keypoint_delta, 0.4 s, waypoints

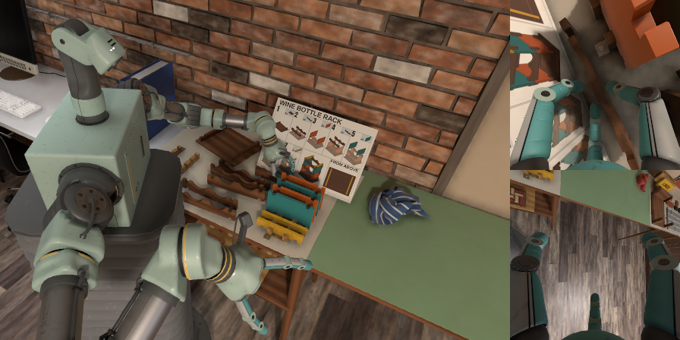R 69 623 406, 60 75 29, 60 -18 -78, 142, tips 0 -82 147, 71 41 147, -71 41 147. L 179 977 1139, 41 89 -19, -42 0 -91, 39, tips 0 28 146, 24 -14 146, -24 -14 146. Base. Camera 1020, 4 64 76, 100 -6 0

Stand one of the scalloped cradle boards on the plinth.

R500500500500500500500500500 L500506500501501504498501496t500499500i499501500m501500500 B500500500
